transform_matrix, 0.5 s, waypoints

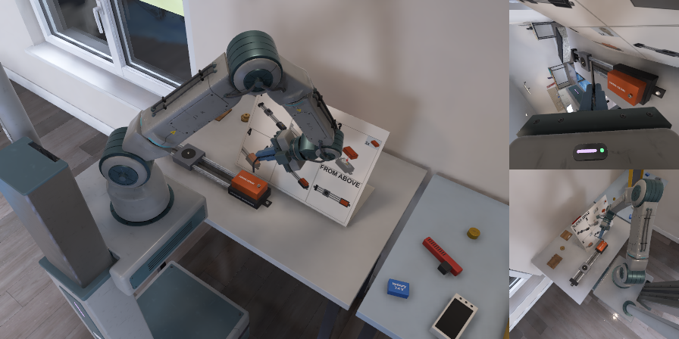R 379 -162 143, -15 83 -54, 0 -54 -84, 4. Base. Camera -325 -625 960, 57 39 -72, 57 -82 0
matrix: 0.989 -0.004 -0.148 0.379 0.122 -0.544 0.830 -0.162 -0.083 -0.839 -0.538 0.143; gripper: 0.004
base: 0.000 0.000 0.000

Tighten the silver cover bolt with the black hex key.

matrix: 0.989 0.073 -0.130 0.376 0.149 -0.495 0.856 -0.183 -0.002 -0.866 -0.500 0.113; gripper: 0.000
